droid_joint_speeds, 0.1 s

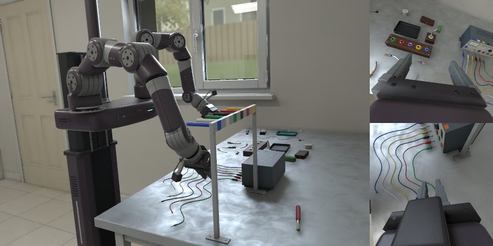R joints 8 54 33 70 -114 -48 32, 501 -94 879, 8 68 -73, 99 -12 0, 22. L joints 58 -3 84 92 123 48 10, 354 396 960, 79 8 -61, 13 -99 3, 94. Torso joints 790. Base. Camera 958 -1003 1243, -50 85 -18, 86 50 -6

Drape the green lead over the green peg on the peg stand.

[-0.06, 0.39, -0.09, -0.30, 0.00, 0.01, 0.01, 0.76, -0.01, 0.01, 0.00, -0.01, 0.01, 0.00, 0.00, 0.00, 0.001, 0.000, 0.000, 0.00]
